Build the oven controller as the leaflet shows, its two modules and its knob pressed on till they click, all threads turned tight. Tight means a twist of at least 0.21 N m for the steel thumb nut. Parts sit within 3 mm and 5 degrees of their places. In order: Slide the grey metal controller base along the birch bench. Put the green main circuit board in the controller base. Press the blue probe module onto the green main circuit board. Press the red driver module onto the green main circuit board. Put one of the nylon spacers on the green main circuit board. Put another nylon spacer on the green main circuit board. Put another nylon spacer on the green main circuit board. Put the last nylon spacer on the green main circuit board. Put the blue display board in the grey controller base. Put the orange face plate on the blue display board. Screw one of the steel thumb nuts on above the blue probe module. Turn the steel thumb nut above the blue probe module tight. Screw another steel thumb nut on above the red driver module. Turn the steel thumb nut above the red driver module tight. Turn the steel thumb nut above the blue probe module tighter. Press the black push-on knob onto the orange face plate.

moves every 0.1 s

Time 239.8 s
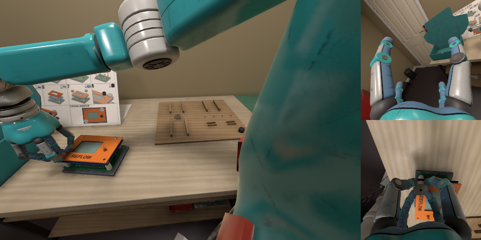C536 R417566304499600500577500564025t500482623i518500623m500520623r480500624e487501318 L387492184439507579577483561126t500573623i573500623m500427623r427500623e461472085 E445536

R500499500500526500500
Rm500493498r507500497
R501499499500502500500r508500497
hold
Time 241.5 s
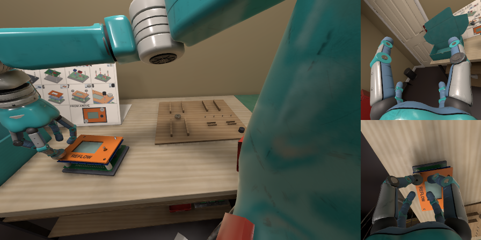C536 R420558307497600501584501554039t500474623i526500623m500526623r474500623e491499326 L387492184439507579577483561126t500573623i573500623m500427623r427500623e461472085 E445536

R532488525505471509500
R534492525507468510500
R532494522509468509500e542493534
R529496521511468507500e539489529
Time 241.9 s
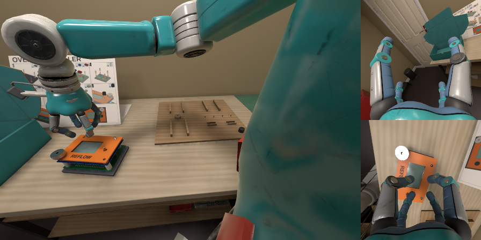C536 R433554317481598507551504586039t500474623i526500623m500526623r474500623e509498343 L387492184439507579577483561126t500573623i573500623m500427623r427500623e461472085 E445536

R527497520512468505500e535488523
R526498520512468503500e532488519
R525498520513468501500e530486517
R525499519513469497500e524484514
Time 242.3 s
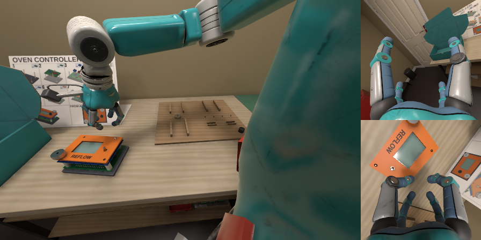C536 R444554327471595513505488599039t500474623i526500623m500526623r474500623e524493352 L387492184439507579577483561126t500573623i573500623m500427623r427500623e461472085 E445536

R524499519512469495500e521483511
R523500519511468493500e520482510
R523500519511468493500e517482508
R523500518511468493500
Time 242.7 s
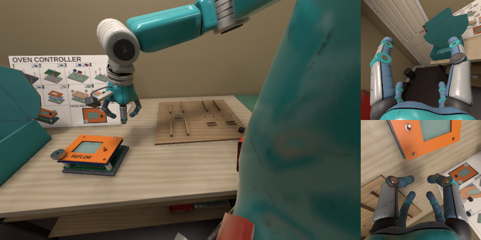C536 R455554335472595516458473587039t500474623i526500623m500526623r474500623e533485356 L387492184439507579577483561126t500573623i573500623m500427623r427500623e461472085 E445536

R523500518511468493500
R523501518511468492500
R522501518511468492500
R522501519510469491500
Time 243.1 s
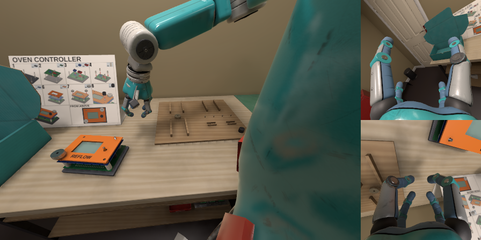C536 R464555343475595519421469552039t500474623i526500623m500526623r474500623e541478359 L387492184439507579577483561126t500573623i573500623m500427623r427500623e461472085 E445536

R523502519510469491500
R524503519508468490500
R524504519506468488500e511485501
R524504520504468487500e510484501
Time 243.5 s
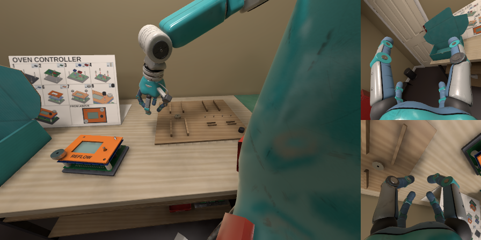C536 R475557351480596519402479506039t500474623i526500623m500526623r474500623e547472359 L387492184439507579577483561126t500573623i573500623m500427623r427500623e461472085 E445536

R524505521502468487500
R525506521499468487500
R525508522497469487500
R526512523495468489500
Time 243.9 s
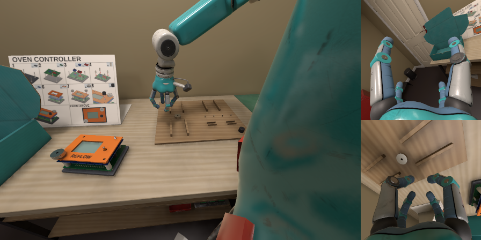C536 R486560360492599511408497461039t500474623i526500623m500526623r474500623e551468359 L387491184439507579577483561126t500573623i573500623m500427623r427500623e461472085 E445536

R527515524493469490500
R524520521494472492500
R518523515496477495500
R510520508498485498500
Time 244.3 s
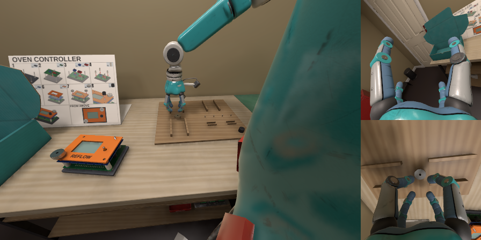C536 R496568369501600501431501428039t500474623i526500623m500526623r474500623e553471359 L387491184439507579577483561126t500573623i573500623m500427623r427500623e461472085 E445536

R505514503499492499500
R502507500
hold
hold
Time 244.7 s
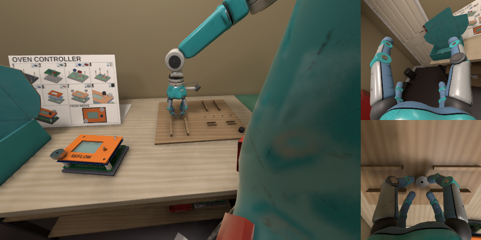C536 R497572369502600500436501423039t500474623i526500623m500526623r474500623e552473359 L387492184439507579577483561126t500573623i573500623m500427623r427500623e461472085 E445536

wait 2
R501500499
R502501499500500501500
R502504498
R501506498
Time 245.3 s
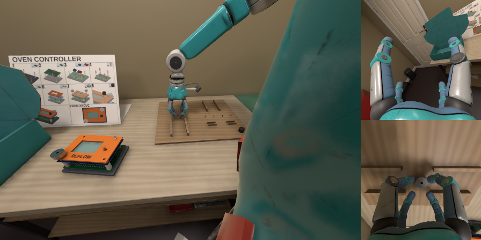C536 R498573369501600500436501423039t500474623i526500623m500526623r474500623e552474359 L387492184439507579577483561126t500573623i573500623m500427623r427500623e461472085 E445536

R501508499
R501510500
R501509500
R500506499
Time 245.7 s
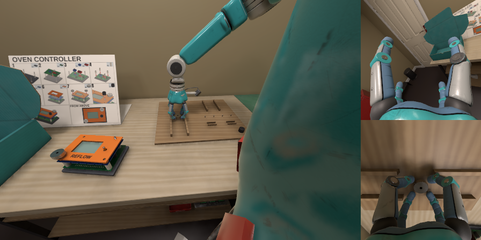C536 R498577369501600500436501423039t500474623i526500623m500526623r474500623e551476359 L387492184439507579577483561126t500573623i573500623m500427623r427500623e461472085 E445536

hold
R501501500
Rm500501501
Ri502500501
Rt500505500i497500501m500498501r504500500
Ri496500500m500496500r505500500
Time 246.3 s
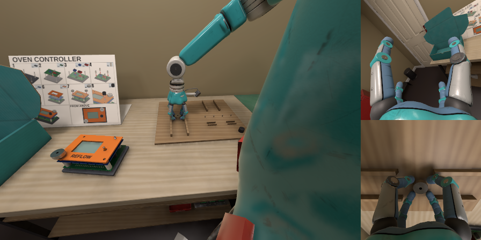C536 R498578369501600500436500423037t500475623i524500623m500525623r475500623e551477359 L387492184439507579577483561126t500573623i573500623m500427623r427500623e461472085 E445536

Rt500505500i495500500m500495500
Rt500505500i495500500m500495500r505500500
Rt500505500i495500500m500495500r505500500
Rt500501500i499500500m500497500r503500500
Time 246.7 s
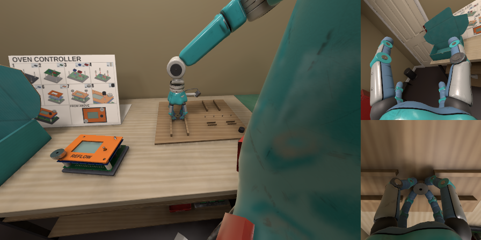C536 R498579369501600500436501423027t500480624i520500624m500520624r479500624e551477359 L387491184439507579577483561126t500573623i573500623m500427623r427500623e461472085 E445536

Rt500504498i493500497m500493497r507500497
Rt500509495i487500493m500487493r513500493
Rt500512494i483500491m500483491r516500491
Ri484500492m500485492r515500492
